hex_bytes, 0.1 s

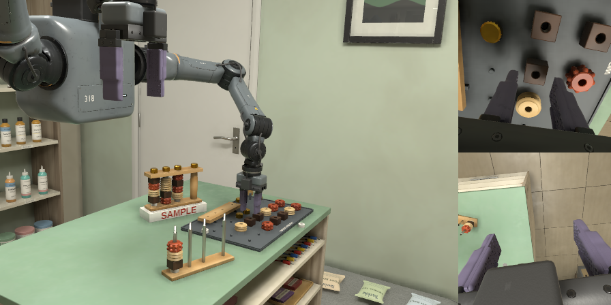R -140 48 674, 0 100 0, -43 0 -90, 94. L 91 495 1455, 0 100 0, 86 0 -51, 41. Base. Camera 563, 1 20 98, 100 -4 0

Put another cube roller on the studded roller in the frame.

8008008008008008000008018088438028007F28FB800800800
